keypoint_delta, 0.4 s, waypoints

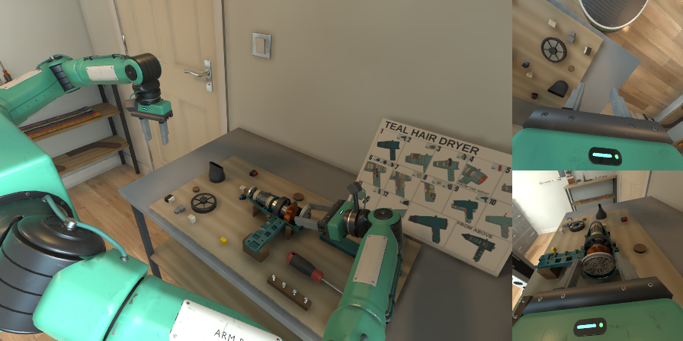R 148 558 582, -74 35 58, 62 0 79, 66. L -297 440 777, -1 100 -1, -95 -1 32, 49. Base. Camera 651, 1 58 81, 100 -2 0

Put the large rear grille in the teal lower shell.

R500509501503500503497500496 L500500500500500500500500500 B500500500
